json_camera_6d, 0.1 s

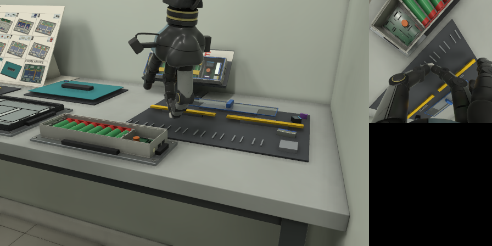R -22 -38 695, -9 86 50, -36 -49 79, 1, tips 0 -13 175, 30 113 166, 0 11 178, -30 113 166. Base. Camera 269, 2 -94 -34
{"arm": {"position": [-0.022, -0.038, 0.695], "rotation": [-0.929, 0.106, -0.355, -0.359, -0.493, 0.793], "gripper": 0.001, "thumb": [0.000, -0.013, 0.175], "index": [0.030, 0.113, 0.166], "middle": [0.000, 0.011, 0.178], "ring": [-0.030, 0.113, 0.166]}, "base": [0.000, 0.000, 0.000]}

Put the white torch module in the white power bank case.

{"arm": {"position": [-0.034, -0.035, 0.670], "rotation": [-0.994, -0.059, 0.087, 0.105, -0.492, 0.864], "gripper": 0.000, "thumb": [0.000, -0.011, 0.175], "index": [0.030, 0.113, 0.166], "middle": [0.000, 0.007, 0.177], "ring": [-0.030, 0.113, 0.166]}, "base": [0.000, 0.000, 0.000]}
